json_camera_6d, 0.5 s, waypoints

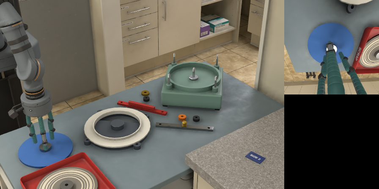R -358 169 1544, 3 85 53, 98 8 -17, 56. Base. Camera 993, -3 -85 -53
{"arm": {"position": [-0.358, 0.169, 1.544], "rotation": [0.187, -0.528, 0.828, 0.982, 0.077, -0.172], "gripper": 0.056}, "base": [0.000, 0.000, 0.000]}

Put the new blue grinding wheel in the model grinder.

{"arm": {"position": [-0.357, 0.185, 1.553], "rotation": [0.187, -0.528, 0.829, 0.982, 0.075, -0.173], "gripper": 0.056}, "base": [0.000, 0.000, 0.000]}
